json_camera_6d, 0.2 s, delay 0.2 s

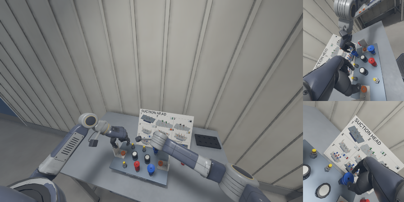R 30 286 657, 1 84 55, 9 -55 83, 17, tips 15 24 124, 15 68 125, 7 43 74, -10 40 66, -21 39 59. L -169 252 577, 0 84 54, -96 15 -23, 29, tips 15 -16 124, 15 -77 125, 6 -44 74, -10 -40 66, -21 -39 60. Base. Camera 764, 0 -84 -54
{"right": {"position": [0.030, 0.286, 0.657], "rotation": [-0.996, -0.041, 0.077, 0.087, -0.546, 0.833], "gripper": 0.017, "thumb": [0.015, 0.024, 0.124], "index": [0.015, 0.068, 0.125], "middle": [0.007, 0.043, 0.074], "ring": [-0.010, 0.040, 0.066], "little": [-0.021, 0.039, 0.059]}, "left": {"position": [-0.169, 0.252, 0.577], "rotation": [0.270, 0.516, -0.813, -0.963, 0.147, -0.226], "gripper": 0.029, "thumb": [0.015, -0.016, 0.124], "index": [0.015, -0.077, 0.125], "middle": [0.006, -0.044, 0.074], "ring": [-0.010, -0.040, 0.066], "little": [-0.021, -0.039, 0.060]}, "base": [0.000, 0.000, 0.000]}

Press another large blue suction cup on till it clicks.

{"right": {"position": [0.030, 0.286, 0.657], "rotation": [-0.996, -0.041, 0.077, 0.087, -0.546, 0.833], "gripper": 0.009, "thumb": [0.015, 0.030, 0.124], "index": [0.015, 0.064, 0.125], "middle": [0.007, 0.043, 0.074], "ring": [-0.010, 0.040, 0.065], "little": [-0.021, 0.039, 0.059]}, "left": {"position": [-0.169, 0.252, 0.577], "rotation": [0.270, 0.516, -0.813, -0.963, 0.147, -0.226], "gripper": 0.029, "thumb": [0.015, -0.016, 0.124], "index": [0.015, -0.078, 0.125], "middle": [0.006, -0.043, 0.074], "ring": [-0.010, -0.040, 0.066], "little": [-0.021, -0.039, 0.060]}, "base": [0.000, 0.000, 0.000]}
